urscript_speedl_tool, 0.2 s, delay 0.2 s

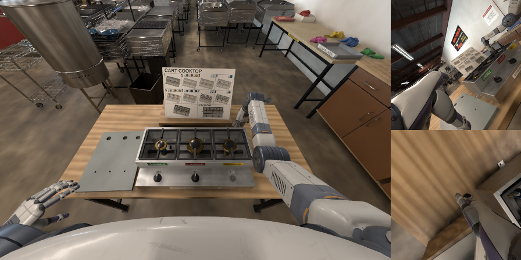R 285 611 620, -17 58 80, 11 82 -56, 29, tips 56 104 74, 26 140 101, 5 155 100, -18 145 97, -39 120 89. L -439 513 84, 32 76 56, -38 65 -66, 96, tips 15 12 123, 21 -106 124, 4 -106 125, -13 -107 121, -28 -104 102. Base. Head 0 52. Camera 1524, 0 79 62, 100 0 0

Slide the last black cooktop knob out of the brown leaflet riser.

speedl(in_tool([0.024, -0.002, 0.003, 0.00, 0.00, 0.00]), a=5) # right
rq_move(181) # right
set_thumb([0.000, 0.000, 0.000]) # right
set_index([0.000, 0.000, 0.000]) # right
set_middle([0.000, 0.000, 0.000]) # right
set_ring([0.000, 0.000, 0.000]) # right
set_little([0.000, 0.000, 0.000]) # right
speedl(in_tool([0.000, 0.000, 0.000, 0.00, 0.00, 0.00]), a=5) # left
rq_move(0) # left
set_thumb([0.000, 0.000, 0.000]) # left
set_index([0.000, 0.000, 0.000]) # left
set_middle([0.000, 0.000, 0.000]) # left
set_ring([0.000, 0.000, 0.000]) # left
set_little([0.000, 0.000, 0.000]) # left
set_base([0.000, 0.000, 0.00])
set_head([0.00, 0.00])
